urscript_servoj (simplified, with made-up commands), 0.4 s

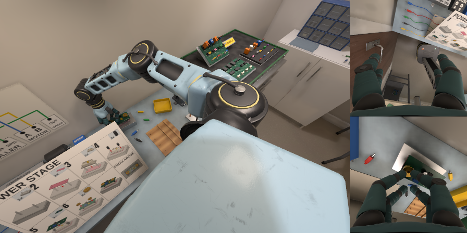R joints 85 24 -119 56 107 -66 112, 559 -220 902, -9 -1 -100, 12 -99 0, 7, tips 18 -12 131, 19 11 131, -19 10 131, -19 -10 131. L joints 158 70 -137 96 -68 107 -69, 411 411 1269, 0 0 -100, 0 -100 0, 112, tips 19 66 131, 19 -66 131, -19 -66 131, -19 66 131. Torso joints 807. Base. Head -60 56. Camera 88 -61 1496, 28 -49 -83, -86 -50 0
right: servoj([1.4864, 0.4256, -2.0829, 0.9847, 1.8602, -1.1573, 1.9514])
right: rq_move(240)
right: set_thumb([0.018, -0.012, 0.131])
right: set_index([0.019, 0.011, 0.131])
right: set_middle([-0.019, 0.010, 0.131])
right: set_ring([-0.019, -0.010, 0.131])
left: servoj([2.7613, 1.2237, -2.3852, 1.6840, -1.1942, 1.8663, -1.2091])
left: rq_move(0)
left: set_thumb([0.019, 0.066, 0.131])
left: set_index([0.019, -0.066, 0.131])
left: set_middle([-0.019, -0.066, 0.131])
left: set_ring([-0.019, 0.066, 0.131])
set_torso([0.807])
set_base([0.000, 0.000, 0.0000])
set_head([-1.0450, 0.9738])

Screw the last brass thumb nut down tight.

right: servoj([1.4895, 0.4157, -2.0730, 0.9663, 1.8483, -1.2007, 1.7431])
right: rq_move(239)
right: set_middle([-0.019, 0.012, 0.131])
right: set_ring([-0.019, -0.011, 0.131])
left: servoj([2.7653, 1.2266, -2.3846, 1.6868, -1.1949, 1.8697, -1.2076])
set_base([0.000, 0.000, -0.0001])
